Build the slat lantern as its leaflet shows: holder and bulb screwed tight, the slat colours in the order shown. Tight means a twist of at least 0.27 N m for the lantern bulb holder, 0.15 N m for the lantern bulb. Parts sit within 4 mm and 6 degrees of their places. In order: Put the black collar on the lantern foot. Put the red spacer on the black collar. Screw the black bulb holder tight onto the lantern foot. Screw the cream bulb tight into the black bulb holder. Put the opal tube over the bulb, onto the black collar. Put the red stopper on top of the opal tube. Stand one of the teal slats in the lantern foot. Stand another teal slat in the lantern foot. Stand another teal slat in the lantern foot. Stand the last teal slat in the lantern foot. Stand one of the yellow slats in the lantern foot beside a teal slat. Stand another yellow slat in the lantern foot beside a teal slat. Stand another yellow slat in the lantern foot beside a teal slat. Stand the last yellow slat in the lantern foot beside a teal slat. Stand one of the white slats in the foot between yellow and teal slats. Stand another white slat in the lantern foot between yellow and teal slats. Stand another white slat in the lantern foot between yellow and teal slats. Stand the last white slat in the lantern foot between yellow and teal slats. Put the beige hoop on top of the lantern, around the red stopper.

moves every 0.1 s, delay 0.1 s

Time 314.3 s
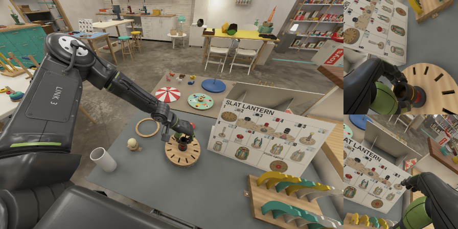C546 R606557283500600500553500585096t515488623i521606624m504606625r487607622l472604602e629536201 L516629326500600500400500501029t518480624i524436626m505437624r490457556l478458551e435530325 E517546

L499499500500519500500t498472492m501510496
L498499500500521500500e480547503
L499499500500522501500e489541502
L498499500500523500500e495537501
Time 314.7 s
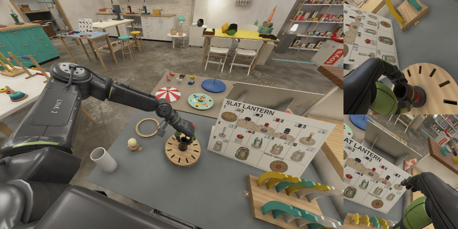C546 R606557283500600500553500585096t515488623i521606624m504606625r487607622l472604602e629536200 L517629325500600500404500527029t517480624i525436626m507436625r490457556l478458551e427545326 E517546

L498499500500534500500e507539502
L498500500500547501500
L497500500500554501500
L497499500501555501500e546509507
